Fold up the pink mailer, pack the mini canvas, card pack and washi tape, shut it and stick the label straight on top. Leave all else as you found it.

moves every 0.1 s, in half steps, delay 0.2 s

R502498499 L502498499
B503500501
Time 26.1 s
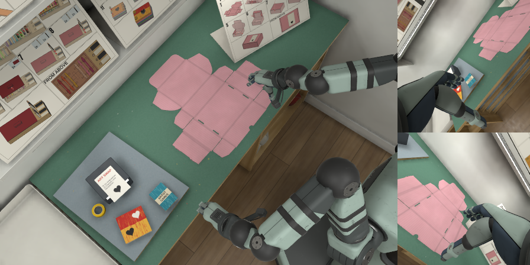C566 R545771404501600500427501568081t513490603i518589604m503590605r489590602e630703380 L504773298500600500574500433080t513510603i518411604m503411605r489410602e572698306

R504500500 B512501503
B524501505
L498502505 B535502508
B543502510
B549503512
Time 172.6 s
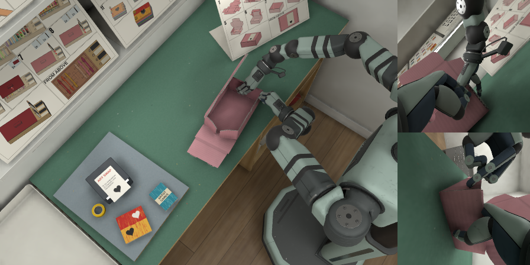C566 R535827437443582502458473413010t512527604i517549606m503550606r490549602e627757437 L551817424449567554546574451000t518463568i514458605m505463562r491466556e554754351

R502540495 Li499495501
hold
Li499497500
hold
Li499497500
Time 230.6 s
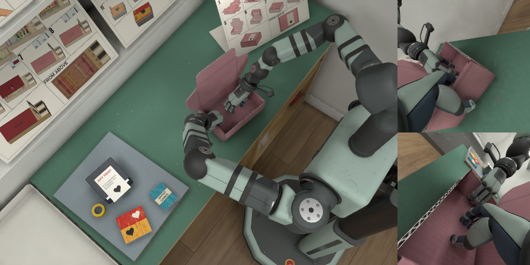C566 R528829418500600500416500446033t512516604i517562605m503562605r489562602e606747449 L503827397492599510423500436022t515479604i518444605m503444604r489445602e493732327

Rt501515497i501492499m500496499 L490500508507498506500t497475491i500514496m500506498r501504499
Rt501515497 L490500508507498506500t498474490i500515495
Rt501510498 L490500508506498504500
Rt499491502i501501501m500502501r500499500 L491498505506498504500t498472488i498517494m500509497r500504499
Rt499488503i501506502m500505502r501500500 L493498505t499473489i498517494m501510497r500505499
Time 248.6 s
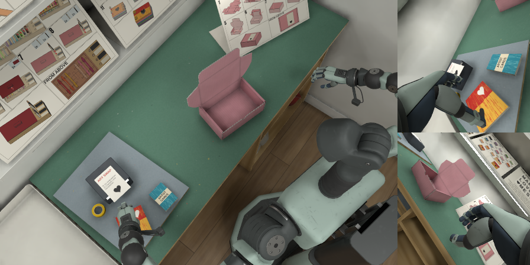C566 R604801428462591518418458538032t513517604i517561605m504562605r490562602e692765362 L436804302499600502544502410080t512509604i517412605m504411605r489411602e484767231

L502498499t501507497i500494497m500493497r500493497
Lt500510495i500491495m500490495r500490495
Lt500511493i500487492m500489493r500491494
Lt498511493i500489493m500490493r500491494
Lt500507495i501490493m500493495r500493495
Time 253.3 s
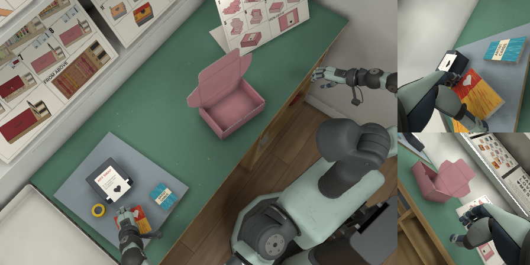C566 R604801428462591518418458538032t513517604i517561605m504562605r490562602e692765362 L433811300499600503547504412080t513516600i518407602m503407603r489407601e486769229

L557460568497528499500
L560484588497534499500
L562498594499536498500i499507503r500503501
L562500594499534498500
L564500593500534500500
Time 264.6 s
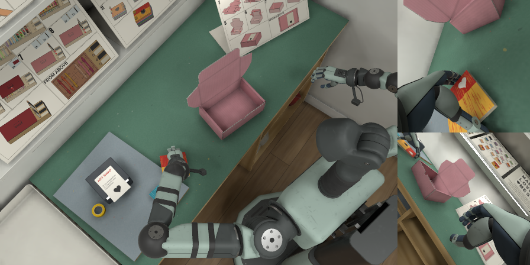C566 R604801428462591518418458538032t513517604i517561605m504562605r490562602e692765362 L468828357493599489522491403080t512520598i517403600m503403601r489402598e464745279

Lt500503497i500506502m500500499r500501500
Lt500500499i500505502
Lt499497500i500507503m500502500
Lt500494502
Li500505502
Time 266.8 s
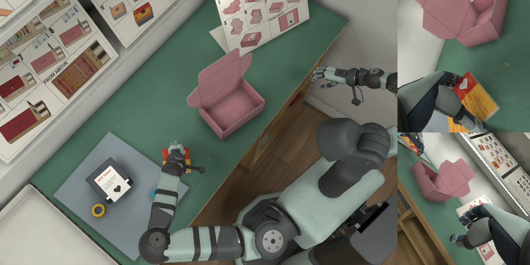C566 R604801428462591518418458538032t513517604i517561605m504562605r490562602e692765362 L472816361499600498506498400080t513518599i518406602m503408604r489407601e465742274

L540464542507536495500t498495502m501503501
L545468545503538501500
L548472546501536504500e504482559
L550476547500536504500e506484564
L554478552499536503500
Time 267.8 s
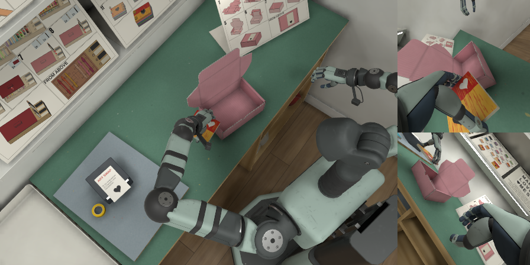C566 R604801428462591518418458538032t513517604i517561605m504562605r490562602e692765362 L499804388501600501445501416080t512517600i518406602m504408604r489407600e471733304

L583502569500532500500
L580506568500532500500
L575516565502530499500r500503501
L550548551502522499500
L522578534502512499500
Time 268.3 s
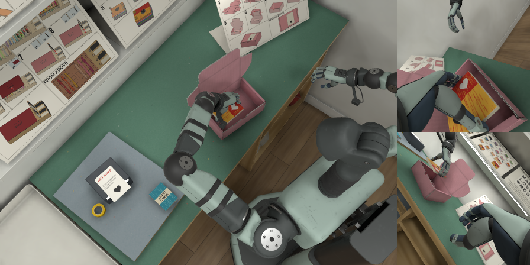C566 R604801428462591518418458538032t513517604i517561605m504562605r490562602e692765362 L520805407501600501424501435080t513517600i518406602m504408604r489407601e483735328

L501590519
L494584511
L493564505
L497544503
L497524499500500500500
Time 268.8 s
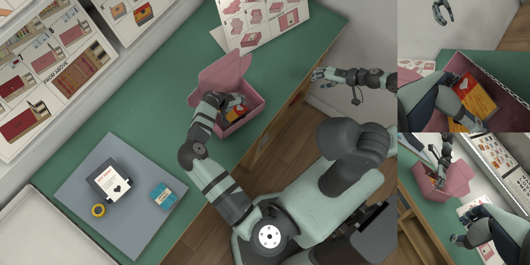C566 R604801428462591518418458538032t513517604i517561605m504562605r490562602e692765362 L522826413501600501420502440080t513517600i518406602m504408604r489408601e489748337

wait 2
Lt498496501r501503501
Lt499497501i500505502m500503500r501502501
Lt499499500i500502500m500501500r500501500
Lt500501500i500499500m500499500r500499500
Lm500499500r500499499
Lt500501499i500499499r500499499
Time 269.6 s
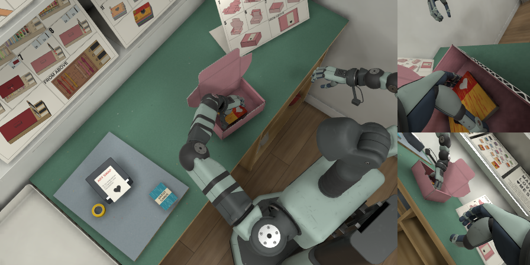C566 R604801428462591518418458538032t513517604i517561605m504562605r490562602e692765362 L521829414502600501420502440080t513519599i518405602m504407604r489407601e489750338

L501500497t499501499i500499499m500498499r500499499
Lt500502498i500497498m500496498r500497498
Lt503507495i500492495m500490493r500492495
Lt500506495i500493494m500490492r500491494
Lt499504497i500496496m500494495
Lt498500500m500498499
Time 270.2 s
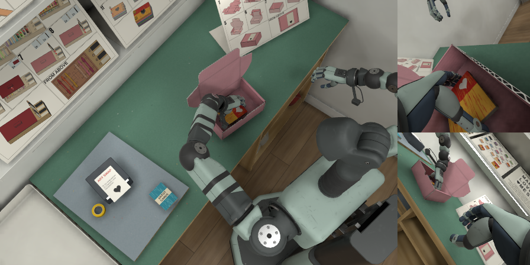C566 R604801428462591518418458538032t513517604i517561605m504562605r490562602e692765362 L521829414501600501420502440080t514524596i518400598m503400600r489401597e489750338

Lt499498501
L499496498
hold
Li500500501
hold
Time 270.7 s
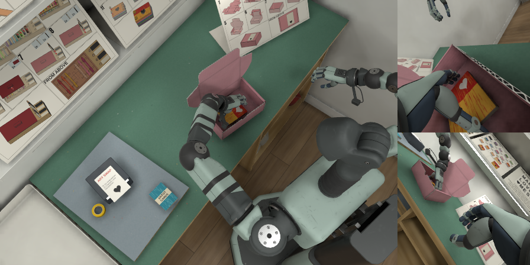C566 R604801428462591518418458538032t513517604i517561605m504562605r490562602e692765362 L521829414501600501420502440080t512524595i518397596m503396597r489397594e489750338

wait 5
L499500496
hold
hold
hold
L500452496e498478494
L502406493e494450485
L500382489499500503500e496432480
L492392479
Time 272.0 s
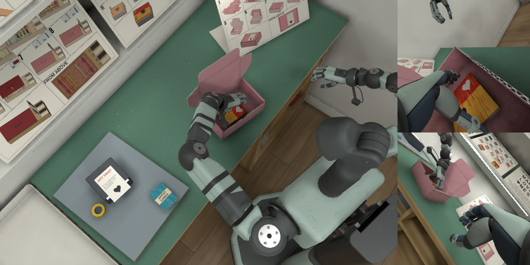C566 R604801428462591518418458538032t513517604i517561605m504562605r490562602e692765362 L521819413501600501420502440080t512524595i518397596m503396597r489397594e488745336

L467416459499496503500
L439448438498492501500
L419468424498488501500
L416480421500488500500
L416484421500488500500e453492413
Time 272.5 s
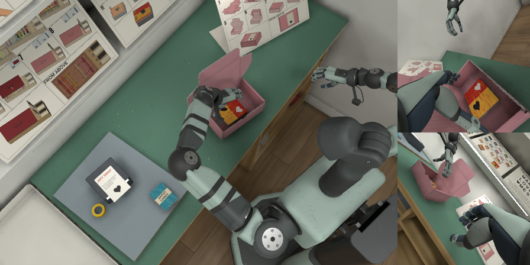C566 R604801428462591518418458538032t513517604i517561605m504562605r490562602e692765362 L511801402500600500423500436080t512524595i518397596m503396597r489397594e480732322

L420484422500490500500e460498415
L419486418500490500500
L421488417498490501500t500502499i500504502m500502501r500502501
L425490411498492501500t500498502i500507504m500506504r500505504
L431494407t500494504m500509506r500508506
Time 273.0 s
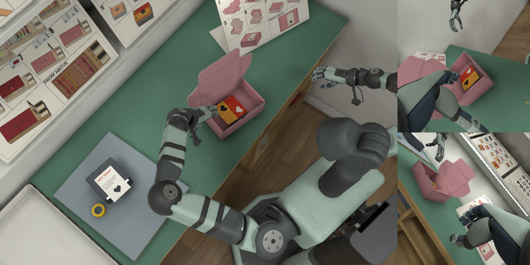C566 R604801428462591518418458538032t513517604i517561605m504562605r490562602e692765362 L490797381500600500430500428080t512524595i518398597m503397597r489397594e470730298

L436498402500498500500t500491506i500505503m500506504r500507505
L439500399t500490506i500504503m500506503r500506503e493514410
L444500400i500504502m500504502r500505502
L444500400498498501500t500500499i500504503r500503501
L441500398t500499500m500502501
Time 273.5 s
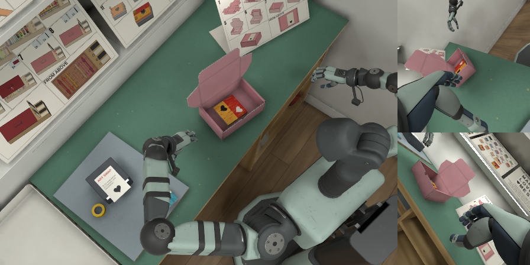C566 R604801428462591518418458538032t513517604i517561605m504562605r490562602e692765362 L473797356500600501432501427080t512514602i518406602m504407603r489407600e468732275

L442502400
L442500400t500498501
L446500405
L465500438
hold
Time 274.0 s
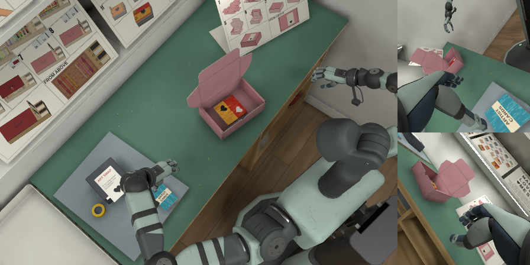C566 R604801428462591518418458538032t513517604i517561605m504562605r490562602e692765362 L459798330501600501432501426080t512512602i518409604m504409604r489408601e471736257

L499498498
hold
hold
hold
L500520496t500499501i500502501m500502501r500501501
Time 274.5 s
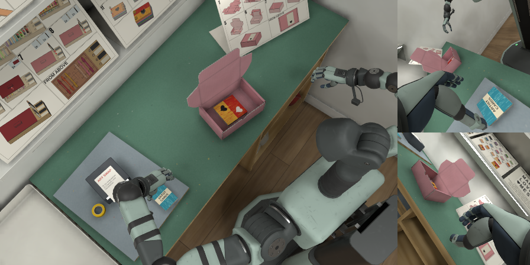C566 R604801428462591518418458538032t513517604i517561605m504562605r490562602e692765362 L457798327500600500432500426080t512512602i518409604m504409604r489408601e471736256

L500542496t500498501m500501500r500502501
L500554494502500499500t500489503i500507502m500503501e492530497
L500558494t500498501i500501501m500501500
L500572494502498499500t500502500i500499500
L501582497502500499500
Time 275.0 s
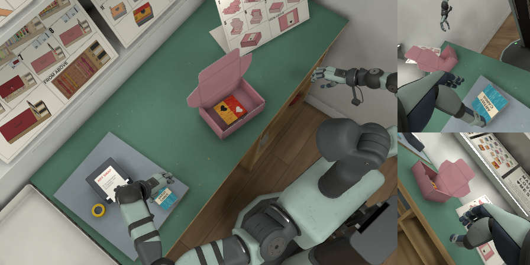C566 R604801428462591518418458538032t513517604i517561605m504562605r490562602e692765362 L457808327501600500432501426080t512506604i518414605m504411605r490410602e470741256

L501576497502500499500
L502562499
L502534499
hold
hold
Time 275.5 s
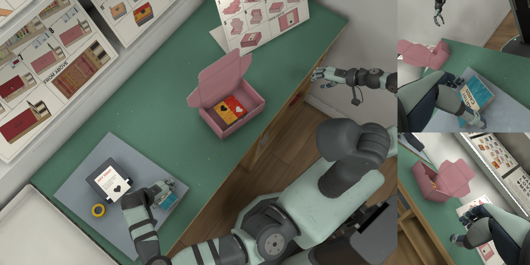C566 R604801428462591518418458538032t513517604i517561605m504562605r490562602e692765362 L457825326501600501433501426080t512511603i518412605m504411605r490410602e468746258

L501498497
Lt500496501i500502500m500503500r500503500
Lt500493501i500505500m500506500r500506500
Lt500490501i500508500m500509500r500509500
Lt500489501i500508500m500510501r500510500
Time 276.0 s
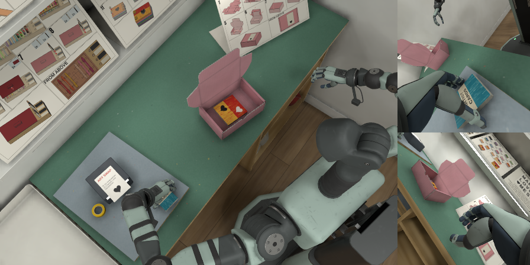C566 R604801428462591518418458538032t513517604i517561605m504562605r490562602e692765362 L457825326501600501433501426080t512508604i517417606m504414605r490413602e468746258

Li500506499m500511501r500511500
Lt500506499i500506499m500511500r500511500
Lt500506499i500498500m500499500r500503500
Lt500497501i500498500r500499500
Lt501486501i500504500m500501500r500500501
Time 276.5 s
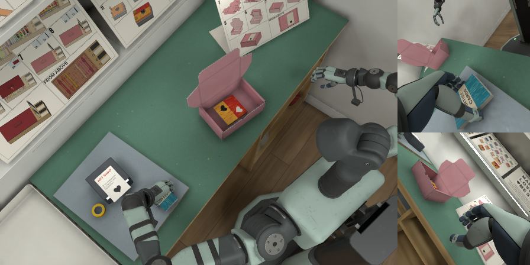C566 R604801428462591518418458538032t513517604i517561605m504562605r490562602e692765362 L457825326501600501433501426066t512505605i517426606m504427605r490428602e468746258

Lt501486501i500507500r500503500
Lr500502500
hold
Lt499491500r500502500
hold
Li500505500
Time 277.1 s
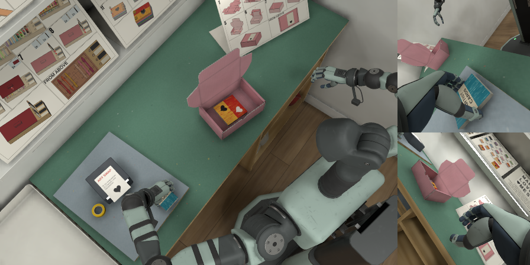C566 R604801428462591518418458538032t513517604i517561605m504562605r490562602e692765362 L457825326501600501433501426060t513498605i517426606m504426606r489426602e468746258

hold
hold
Lt499490500i500506500m500504499
hold
L503498501
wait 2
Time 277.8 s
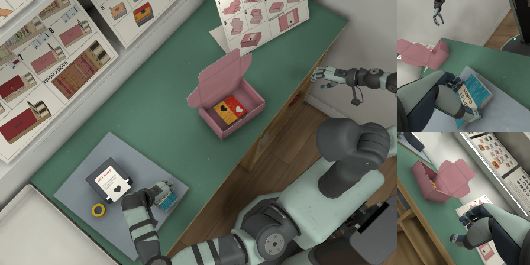C566 R604801428462591518418458538032t513517604i517561605m504562605r490562602e692765362 L457825326501600501433501426060t512499605i517426606m504426605r489426602e468746258

hold
L503474503
L510450509
L529434530
L550432551
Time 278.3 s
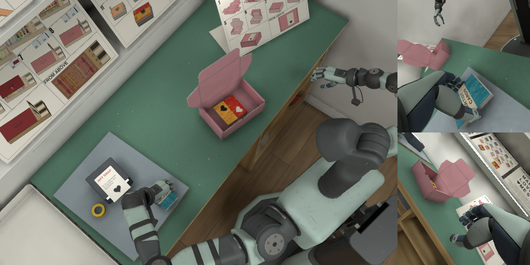C566 R604801428462591518418458538032t513517604i517561605m504562605r490562602e692765362 L458820327501600501433502426060t512499605i517426606m504426605r489426602e468744257

L560440571500502500500
L562452583500504500500
L558470589499506498500t501489501i500505500m500503500e490474568
L556482594501508497500e490484583
L553490597502510499500
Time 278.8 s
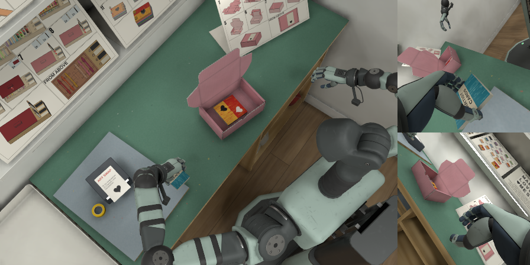C566 R604801428462591518418458538032t513517604i517561605m504562605r490562602e692765362 L472807346501600501431501428060t512499605i517426606m504426605r489426602e468736267

L553490597502510499500
L555488597502508499500
L557488596502508499500
L562492592500508500500
L566494588500506500500
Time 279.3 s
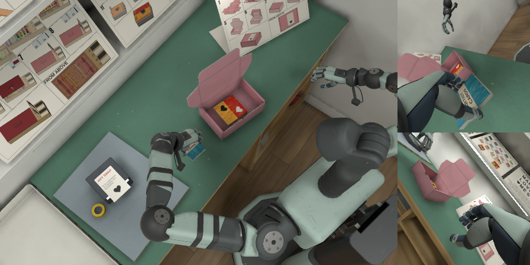C566 R604801428462591518418458538032t513517604i517561605m504562605r490562602e692765362 L485804372501600501425502434060t513499605i517426605m504426605r489427602e468732292

L572496581502504499500e524506585
L579498576503504501500e527512580
L581500571503504501500t499489500
L584500572502504499500
L582500573502504499500
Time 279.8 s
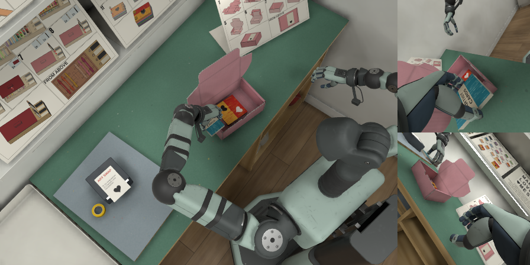C566 R604801428462591518418458538032t513517604i517561605m504562605r490562602e692765362 L504804394501600501422501437060t513499605i517426605m504426605r489427602e475733315

L578506573
L560532565500502500500
L536562553500502500500
L511578534
L496576519
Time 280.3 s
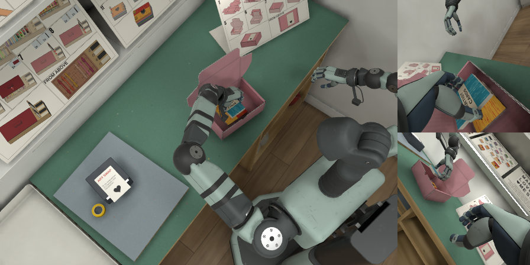C566 R604801428462591518418458539032t513517604i517561605m504562605r490562602e692765362 L521810413501600500420501440060t513499605i517426605m504426605r489427602e488739334

L491558505
L496540500502500499500
L497520499
hold
hold
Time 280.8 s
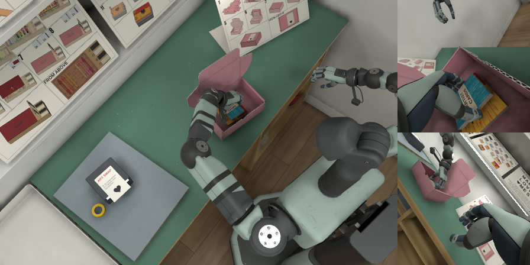C566 R604801428462591518418458538032t513517604i517561605m504562605r490562602e692765362 L520824416501600501420502440060t513499605i517426605m504426605r489427602e490748339

hold
hold
hold
L499498496
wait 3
Lt499495500i500503500m500502500r500501500
Lt500499500i500501500m500501500r500501500
Lt500501500i500499500m500499500r500499500
hold
Li500498500m500498500r500498500
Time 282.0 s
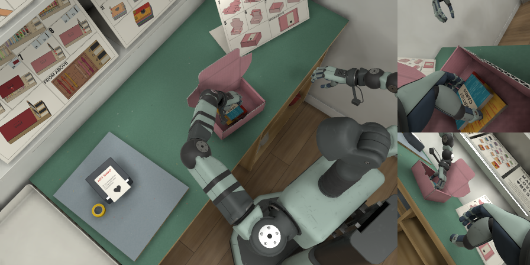C566 R604801428462591518418458538032t513517604i517561605m504562605r490562602e692765362 L520824416501600501420502440062t513501605i517426605m504426605r489426602e490748339

Lt500501500i500498500m500498500r500498500
Lt500505500i500495500m500495500r500494500
Lt500508499i500490500m500489500r500490500
Lt500507499i500492500m500490500r500491500
Li500494499m500493500r500493500
Lt500501500r500496500
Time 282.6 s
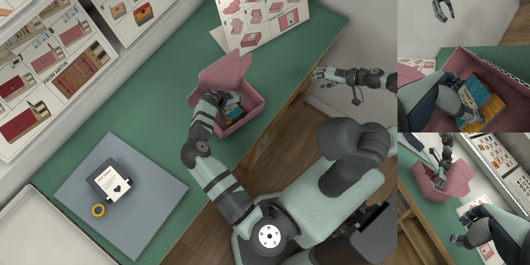C566 R604801428462591518418458538032t513517604i517561605m504562605r490562602e692765362 L520824416501600501420502440077t513507604i518416606m503417606r489418602e490748339

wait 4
L499498496
hold
hold
hold
L502452495e497478493
L504408488499500503500e495446483
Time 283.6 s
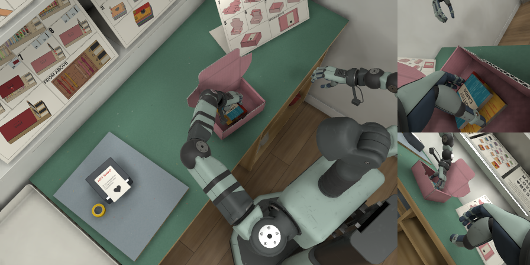C566 R604801428462591518418458538032t513517604i517561605m504562605r490562602e692765362 L520824416501600501420502440080t512509604i517415605m503413606r489412602e490748338

L498390473499496503500e488430468
L486404458499492503500e476438454
L458434441498484501500
L431460428498476501500
L420478422500472500500
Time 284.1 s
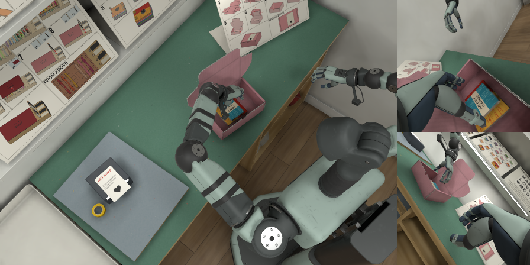C566 R604801428462591518418458538032t513517604i517561605m504562605r490562602e692765362 L519803410500600501423500436080t512509604i517415606m503413606r489412602e484734328

L418480422500472500500
L420482422500472500500
L418484422498472501500t500501500i500497499m500499500r500499500e464500407
L416484423500470500500m500498500r500498500
L415486424500470500500
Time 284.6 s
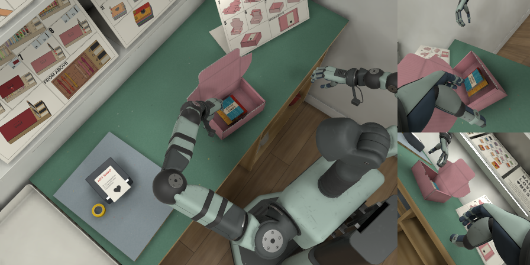C566 R604801428462591518418458538032t513517604i517561605m504562605r490562602e692765362 L498798390500600500441500419080t512509604i517415605m503413606r489412602e471730303

L413492426500468500500
L412496429498466501500
L409498430498462501500
L409500430500462500500
L409502432500462500500e498526430
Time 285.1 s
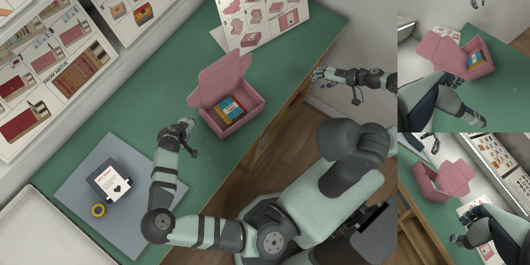C566 R604801428462591518418458538032t513517604i517561605m504562605r490562602e692765362 L476795371500600500467500405080t512510604i517413605m503411606r489410602e468732279

L409500432501462502500e501526437
L407500433499462503500e503524443
L410500434498462501500
L409502432500462500500
L409500432500462500500
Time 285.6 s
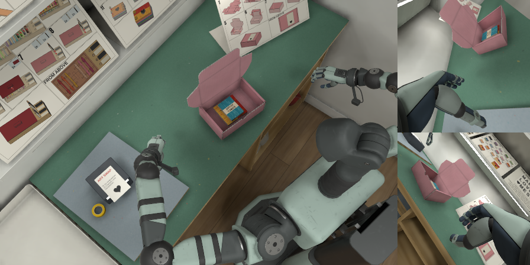C566 R604801428462591518418458538032t513517604i517561605m504562605r490562602e692765362 L452796353500600500501500400080t512510604i517413605m503411606r489410602e468738263

L409500432500462500500
L412500433501462502500
L412500433499462503500
L412500433498462501500
L410500434500462500500
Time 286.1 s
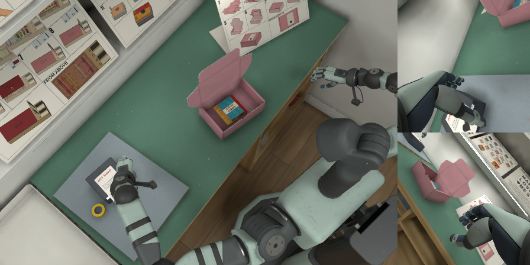C566 R604801428462591518418458538032t513517604i517561605m504562605r490562602e692765362 L428797335500600501536500407080t512510604i517413605m503411606r489410602e470743254

L409502432501462502500
L409500432501462502500
L416500438500464500500
L448500460498478501500
hold
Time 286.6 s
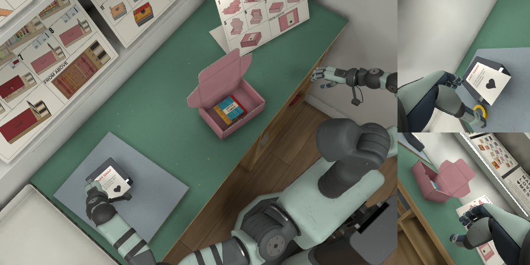C566 R604801428462591518418458538032t513517604i517561605m504562605r490562602e692765362 L404797318500600501565500424080t512510604i517413605m503411606r489410602e469743255

hold
L503496501501500502500
hold
L502498499
L502502499i500501500m500501500r500502500
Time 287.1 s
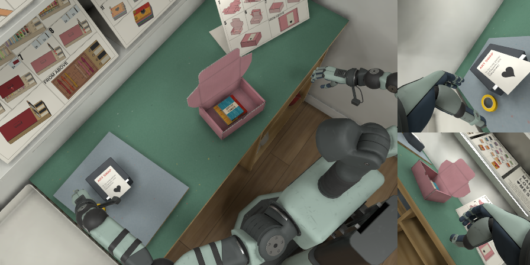C566 R604801428462591518418458538032t513517604i517561605m504562605r490562602e692765362 L400798314500600500570500428080t512510604i517413605m503411606r489410602e469743256

L499520498t500497501i500504501m500504500r500505500
L496542500i500504500
L494554500503500501500m500504500r500504500
L494556500t500495501i500498499m500504500r500504500
L496570500t500495500i500497498m500504500r500504500
